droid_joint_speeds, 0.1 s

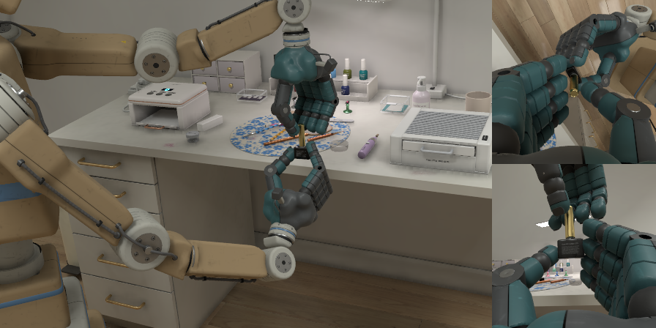R joints 35 0 37 151 -70 -50, 685 -18 90, 55 58 60, 75 -66 -5, 31, tips 0 -34 180, 43 22 183, 14 22 183, -14 22 183, -43 22 183. L joints 86 0 35 19 -111 47, 687 -6 176, -3 -7 -100, -93 -36 5, 19, tips 0 24 181, 43 -20 183, 14 -20 183, -14 -20 183, -43 -20 183. Torso joints 393. Camera 142 -1369 719, 26 88 -40, 94 -32 -9

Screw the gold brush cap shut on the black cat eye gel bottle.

[0.00, 0.00, 0.00, 0.00, 0.00, 0.00, 0.90, 0.000, 0.000, 0.000, 0.000, 0.000, 0.000, 0.000, 0.000, 0.000, 0.000, 0.000, 0.000, 0.000, 0.000, 0.000, 0.05, 0.01, -0.12, 0.01, 0.03, 1.92, 0.88, 0.000, 0.000, 0.000, 0.000, 0.000, 0.000, 0.000, 0.000, 0.000, 0.000, 0.000, 0.000, 0.000, 0.000, 0.000, 0.000]
